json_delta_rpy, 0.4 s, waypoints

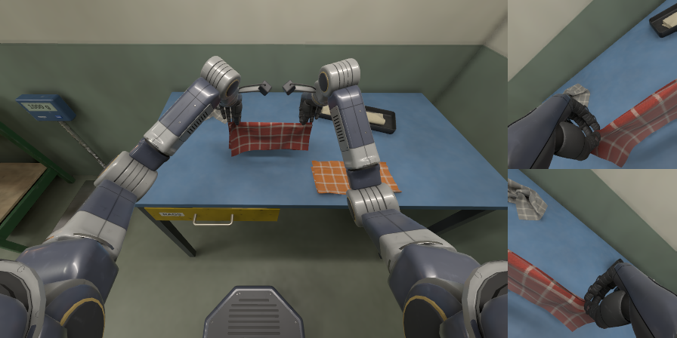R 643 -171 1043, 0 0 -100, 100 0 0, 0, tips 16 43 123, 21 56 125, 4 55 125, -13 51 122, -28 53 110. L 642 58 1043, 0 0 -100, -100 0 0, 0, tips 16 -44 122, 21 -58 125, 4 -56 124, -13 -53 122, -27 -56 109. Base. Head 0 52. Camera 110 -1 1463, 61 0 -79, 0 -100 0

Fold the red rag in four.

{"right": {"position": {"x": 0.1, "y": 0.2, "z": -0.1}, "thumb": {"thumb_x": 1.2, "thumb_y": 11.0, "thumb_z": -4.4}, "index": {"index_x": 0.1, "index_y": -8.3, "index_z": -3.3}, "middle": {"middle_x": 0.2, "middle_y": -3.7, "middle_z": -1.8}, "ring": {"ring_x": 0.0, "ring_y": -0.1, "ring_z": 0.0}, "little": {"little_x": -0.1, "little_y": -0.1, "little_z": 0.0}}, "left": {"position": {"x": 0.3, "y": 0.9, "z": 0.3}, "thumb": {"thumb_x": 1.0, "thumb_y": -8.5, "thumb_z": -3.3}, "index": {"index_x": -0.6, "index_y": 8.4, "index_z": -3.1}, "middle": {"middle_x": 0.2, "middle_y": 0.9, "middle_z": -0.3}, "ring": {"ring_x": 0.0, "ring_y": 0.1, "ring_z": 0.0}, "little": {"little_x": 0.1, "little_y": 0.0, "little_z": 0.0}}, "base": {"forward": 0.0, "left": -0.1, "turn_left": 0.0}}
